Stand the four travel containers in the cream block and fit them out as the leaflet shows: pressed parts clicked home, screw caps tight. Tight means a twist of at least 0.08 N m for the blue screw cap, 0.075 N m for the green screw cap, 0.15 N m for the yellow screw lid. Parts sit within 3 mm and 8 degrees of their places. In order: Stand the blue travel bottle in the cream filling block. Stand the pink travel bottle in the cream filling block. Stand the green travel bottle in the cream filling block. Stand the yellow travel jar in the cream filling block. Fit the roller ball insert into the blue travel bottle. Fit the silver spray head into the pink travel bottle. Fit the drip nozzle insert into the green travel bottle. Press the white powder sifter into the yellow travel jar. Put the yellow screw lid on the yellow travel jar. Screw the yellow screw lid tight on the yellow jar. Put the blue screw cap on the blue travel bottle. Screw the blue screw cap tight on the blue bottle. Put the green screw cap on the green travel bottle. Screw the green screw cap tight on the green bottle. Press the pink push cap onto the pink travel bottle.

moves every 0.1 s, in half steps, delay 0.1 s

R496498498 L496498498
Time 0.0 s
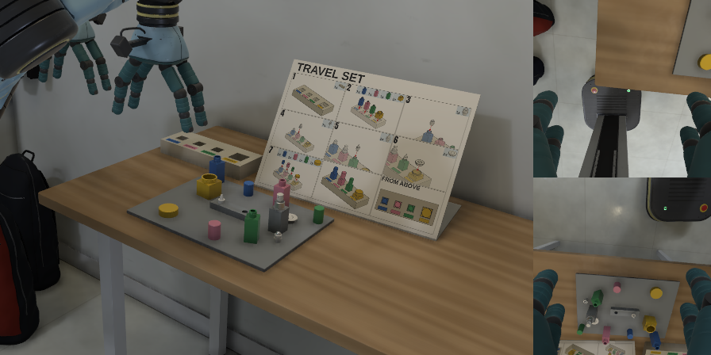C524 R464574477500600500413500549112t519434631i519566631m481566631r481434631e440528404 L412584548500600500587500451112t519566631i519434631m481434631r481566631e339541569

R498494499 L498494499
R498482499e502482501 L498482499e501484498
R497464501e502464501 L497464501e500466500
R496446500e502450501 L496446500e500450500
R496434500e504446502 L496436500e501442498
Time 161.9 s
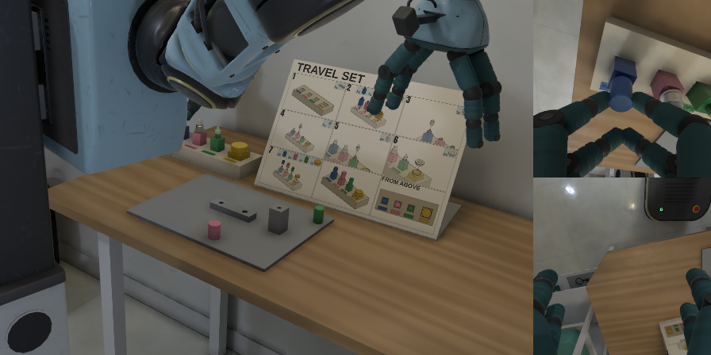C524 R551552418500600500432500573112t519434631i519566631m481566631r481434631e506506356 L455620612486596474587500450014t519514630i519484631m481495627r481506627e415550569

L487498512500636500500
L492498512500634500500
L495500513500634500500
L498500513500634500500
L503500513500630500500
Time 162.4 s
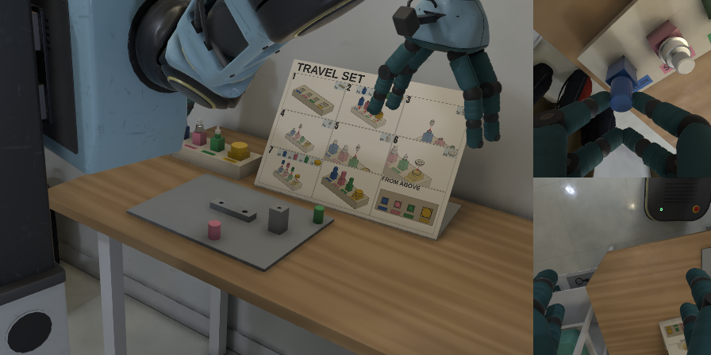C524 R551552418500600500432500573112t519434631i519566631m481566631r481434631e506506356 L453620615471596496513500401014t519514630i519484631m481495627r481506627e412548569

L502498510500608500500
L503498508500580500500t500486495i500523489m500513493r500488494
L501498503500546500500t500495498i500508497m500504498r500496498
Lt500501500i500499500m500499500r500501500
Lt500503500i500497500m500497500r500503500
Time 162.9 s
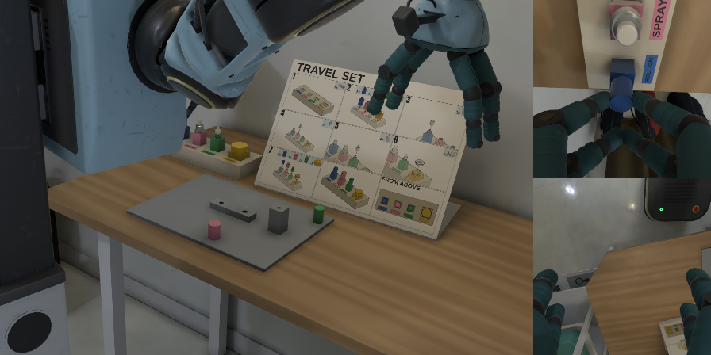C524 R551552418500600500432500573112t519434631i519566631m481566631r481434631e506506356 L454620618476595518441500419016t519515631i519483631m481495627r481507627e404546570

Lt500505500i500495500m500495500r500505500
Lt500507500i500494500m500489502r500510502
Li500496500m500488503r500511503
Lt500502500i500499500m500489503r500510503
Lm500493502
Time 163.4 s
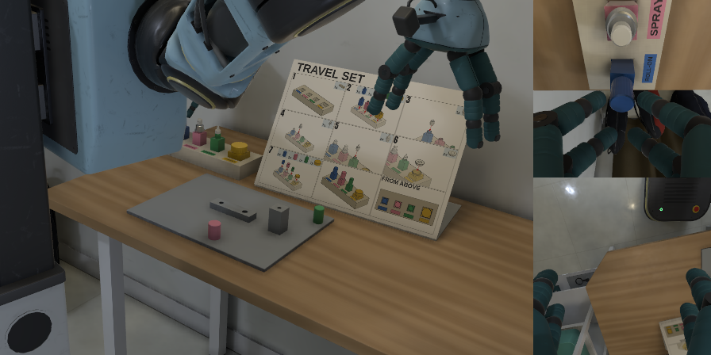C524 R551552418500600500432500573112t519434631i519566631m481566631r481434631e506506356 L454620618476596518441500420029t519522631i519477631m481486629r481515629e404546570

Lm500496501r500504501
hold
Lm500498500
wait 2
L496494498500482500500
L496490495500460500500
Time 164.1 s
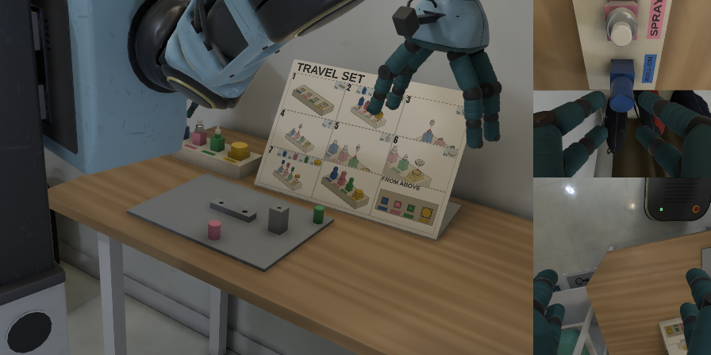C524 R551552418500600500432500573112t519434631i519566631m481566631r481434631e506506356 L454620618476596518441500419028t519522631i519478631m481478631r481521631e404546570

L496484491500422500500
L496484487500394500500
L497486485500374500500e546500499
L497490483500368500500
L501494485500366500500
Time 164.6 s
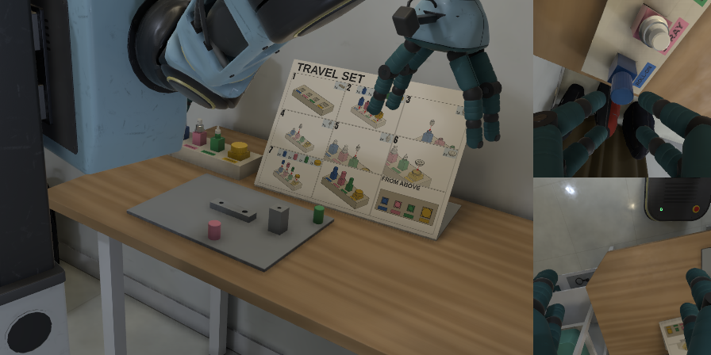C524 R551552418500600500432500573112t519434631i519566631m481566631r481434631e506506356 L453618616471596498505500400028t519522631i519478631m481478631r481522631e412546570

L504496484500366500500
L507500486500368500500
L509498487500368500500
L512500490500366500500
L513500493500366500500
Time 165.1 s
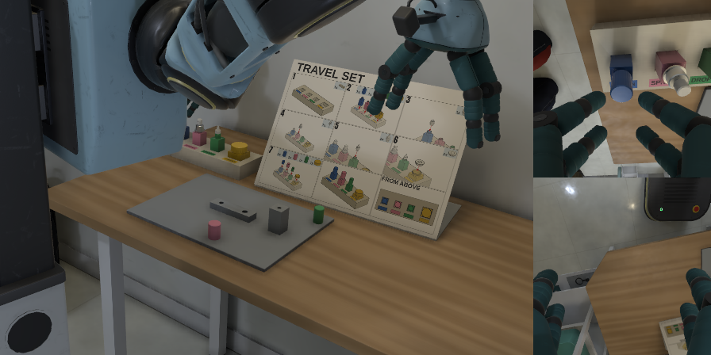C524 R551552418500600500432500573112t519434631i519566631m481566631r481434631e506506356 L455617612486596474587500450028t519522631i519478631m481478631r481522631e414549569

L513502497500366500500
L513504500500366500500
L512508504500366500500
L511512505500370500500
L509512505500392500500
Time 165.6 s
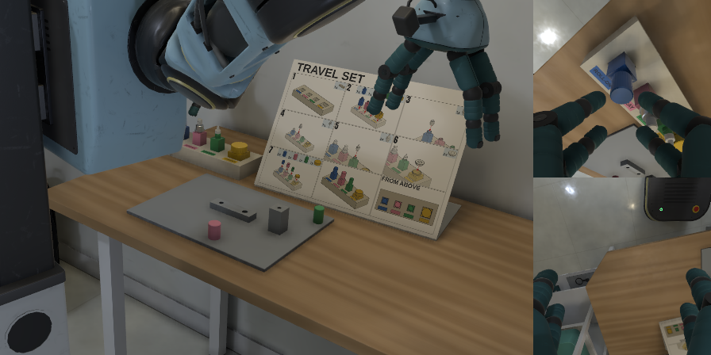C524 R551552418500600500432500573112t519434631i519566631m481566631r481434631e506506356 L459619612513596475588500547028t519522631i519478631m481478631r481522631e402550569

L505510503499420497500t500495500i500506500m500505500r500495500
L504504502499454497500t500496500i500505499m500504500r500497500
Lt500489496i500518493m500517494r500483494
Lt500496500i500505500m500504500r500496500
Lt500501501i500499501m500503501r500497501
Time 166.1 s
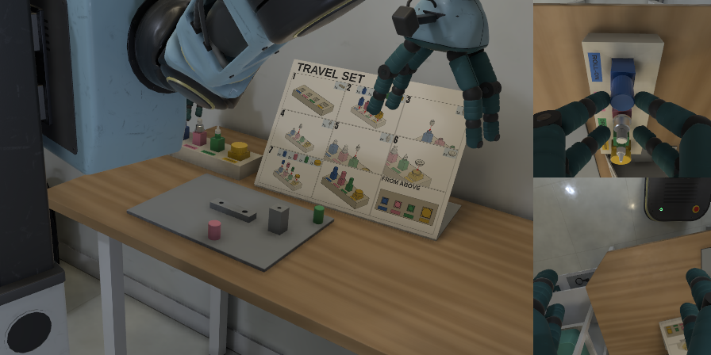C524 R551552418500600500432500573112t519434631i519566631m481566631r481434631e506506356 L460620613524596483558500582018t519517630i519483630m481483630r481517630e396550568

Lt500503501i500497501m500499503r500501503
Lt500502500m500501501r500498501
Lt500494498i500510497m500507498r500493498
Lt500482493i500526488m500522488r500478488
Lt500473487i500538477m500534477r500467477
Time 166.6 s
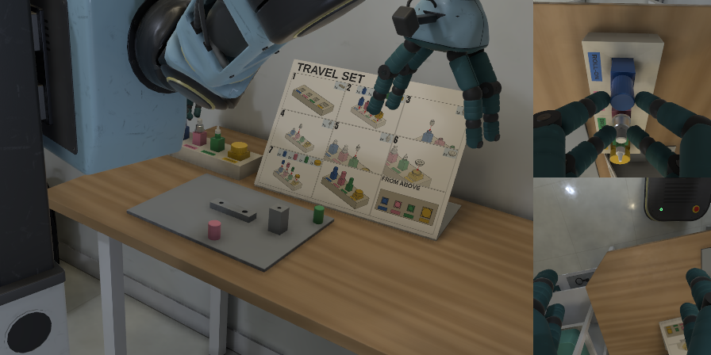C524 R551552418500600500432500573112t519434631i519566631m481566631r481434631e506506356 L460620613524595483558500582017t519517631i519484631m481489630r481510630e396550568

Lt500472485i500539473m500531476r500469476
Li500539473m500529478r500471478
hold
hold
L497500496500518500500
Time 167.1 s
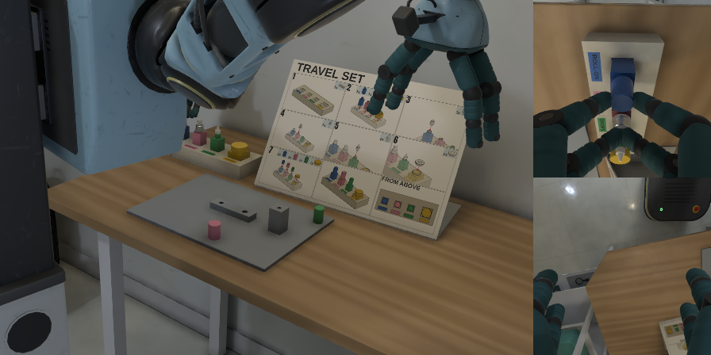C524 R551552418500600500432500573112t519434631i519566631m481566631r481434631e506506356 L460620613524595483558500582014t519515630i519485630m481495627r481505627e396550568

L496500495500540500500
L492500494502576501500
L488498492502606501500
L487498491500626500500
L486498493500632500500
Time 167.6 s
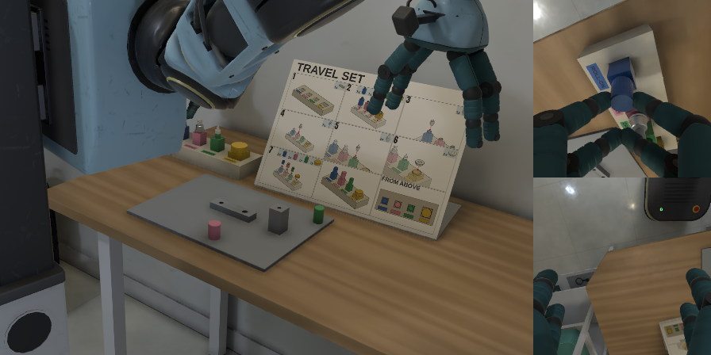C524 R551552418500600500432500573112t519434631i519566631m481566631r481434631e506506356 L459620612514596474589500546014t519515630i519485630m481495627r481505627e402551569

L484498496500632500500
L484498501502632501500
L485498503502634501500
L486498506502634501500
L489500508500634500500e511488501
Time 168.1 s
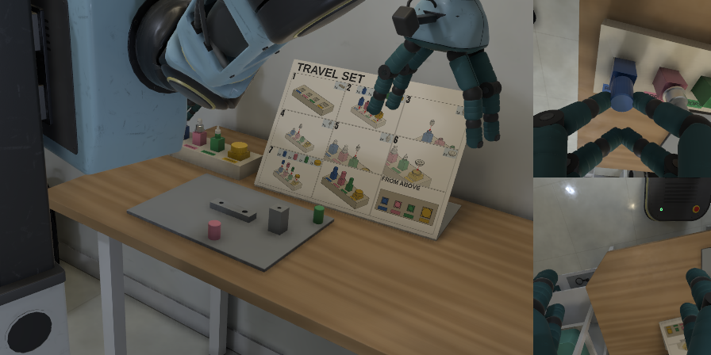C524 R551552418500600500432500573112t519434631i519566631m481566631r481434631e506506356 L455620613484596476582500442014t519515630i519485630m481495627r481505627e415550569

L490500511499632502500e497484501
L492498512500622500500
L495498511500606500500
L496498507500580500500
L498498504500554500500
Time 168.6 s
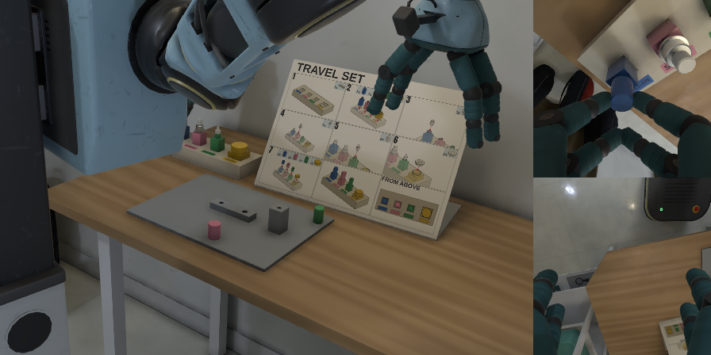C524 R551552418500600500432500573112t519434631i519566631m481566631r481434631e506506356 L453621615471596497509500400014t520515630i519485630m481495627r481505627e412548569

L499498502500530500500
hold
Lt499475487i500540472
hold
hold
L501498498500508500500
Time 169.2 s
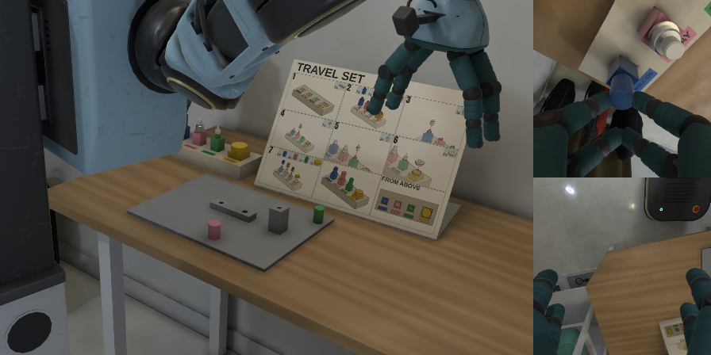C524 R551552418500600500432500573112t519434631i519566631m481566631r481434631e506506356 L453621616470596501497500400013t519514629i519485630m481495627r481505627e411547570

L501498498500516500500
L500498500500522500500
L500498500498522499500
L500498500498516499500
hold
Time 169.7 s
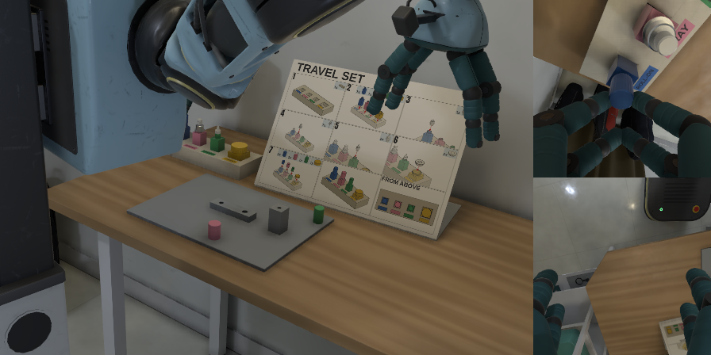C524 R551552418500600500432500573112t519434631i519566631m481566631r481434631e506506356 L453620616471596504485500401013t519514629i519485630m481495627r481505627e410547570

L501498498500504500500
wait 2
Lt499481491i501532481m500523485r500477485
Lt500493498i500512496m500508496r500492496
Lt500501500i500499500m500499500r500501500
Lt500503500i500497500m500497500r500503500
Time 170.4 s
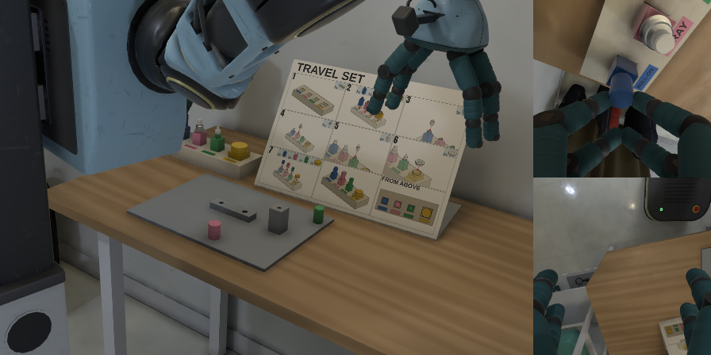C524 R551552418500600500432500573112t519434631i519566631m481566631r481434631e506506356 L453620617471595505483500401015t520515630i519484631m481494628r481506628e410547570

Lt500505500i500496500m500495500r500505500
hold
Li500497500
Lm500493502r500508502
Lt499501501m500491503r500509503
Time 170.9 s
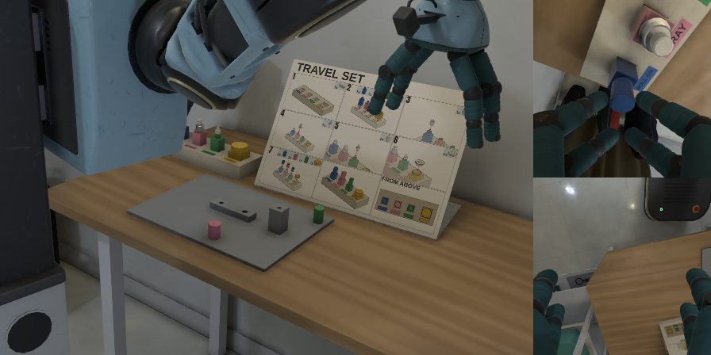C524 R551552418500600500432500573112t519434631i519566631m481566631r481434631e506506356 L453620616471596505483500401025t520520630i519479631m481489628r481511628e410547570

L499484497t499502501m500491503r500509503
L504468493500498500500m500493502r500507502
L524454467500486500500
L546450436500472500500t500502500i500498500m500496500r500504500
L567460408500456500500m500497500r500503500
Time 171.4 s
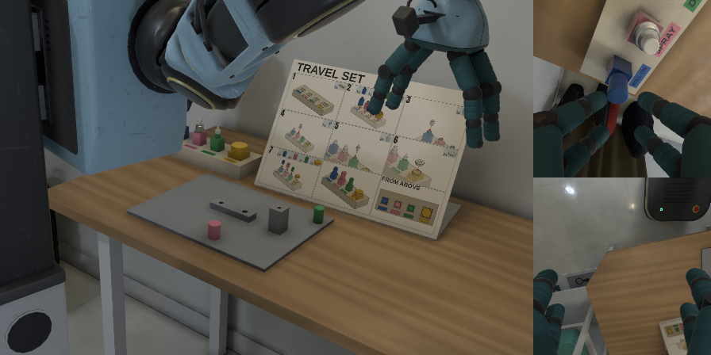C524 R551552418500600500432500573112t519434631i519566631m481566631r481434631e506506356 L457614612471596503490500401027t519522631i519478631m481479631r481521631e410545570

L578476396500446500500
L583492390500438500500
L584502388500434500500r500501500
L586506389498430499500
L583506390498428499500
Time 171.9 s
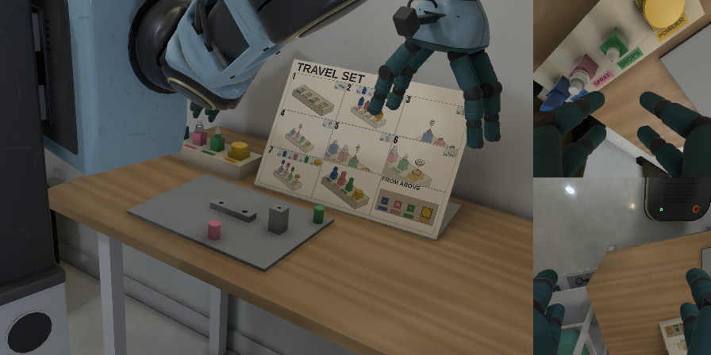C524 R551552418500600500432500573112t519434631i519566631m481566631r481434631e506506356 L473612592472596492529501404030t519523631i519477631m481477631r481523631e417546569

L584506393498426499500
L584506393498426499500
L585506395498424499500
L585506395498424499500e550510481
L587508396498424499500
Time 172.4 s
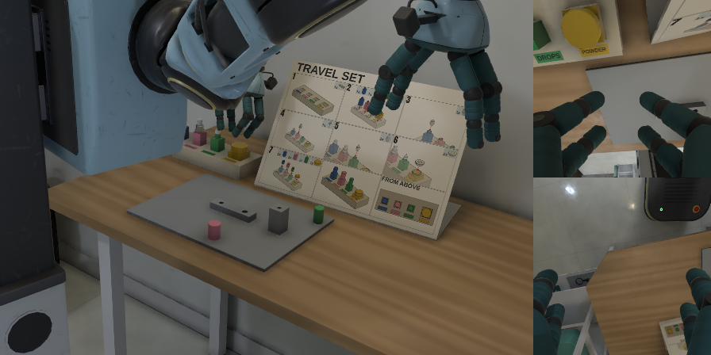C524 R551552418500600500432500573112t519434631i519566631m481566631r481434631e506506356 L495613566481596477579501438031t519523631i519477631m481477631r481524631e430550566

L587508396498424499500
L587506396499426497500
L589506397501426498500
L589506397501428498500
L590508398499428497500
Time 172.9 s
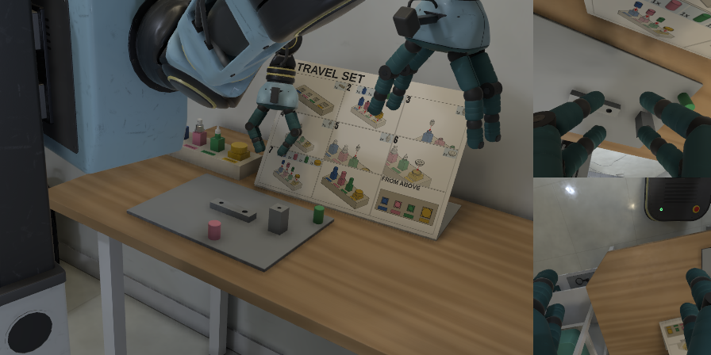C524 R551552418500600500432500573112t519434631i519566631m481566631r481434631e506506356 L513615547494596471599501484031t519523631i519477631m481477631r481524631e439552561

L591512396499432497500
L589518400499434497500
L580528410501444498500
L565536425501454498500
L543538450499472497500
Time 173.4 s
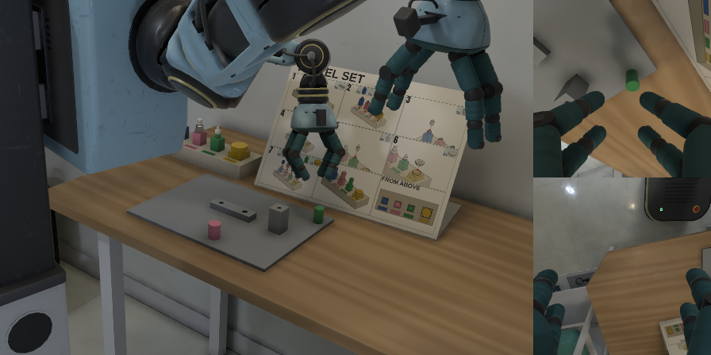C524 R551552418500600500432500573112t519434631i519566631m481566631r481434631e506506356 L534620524509596472594501534031t519523631i519477631m481477631r481524631e454556549

L523532473500484496500
L507520490
L501510498
hold
hold
